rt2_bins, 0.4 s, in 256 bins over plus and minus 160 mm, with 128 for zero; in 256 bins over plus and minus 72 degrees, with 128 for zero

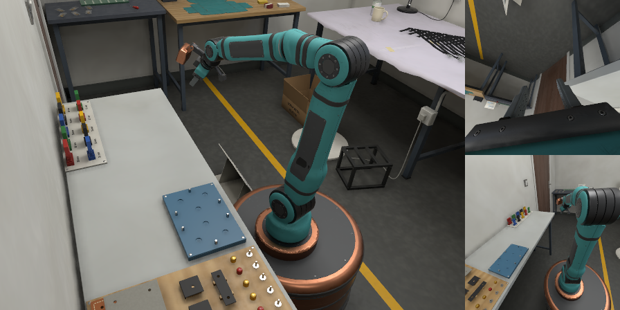R -12 -593 920, -6 -63 -77, 91 28 -30, 56. Base. Camera 1007 482 1632, -61 -51 -60, -66 75 4

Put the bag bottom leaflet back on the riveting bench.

0 81 124 125 131 134 114 126 128 128 128
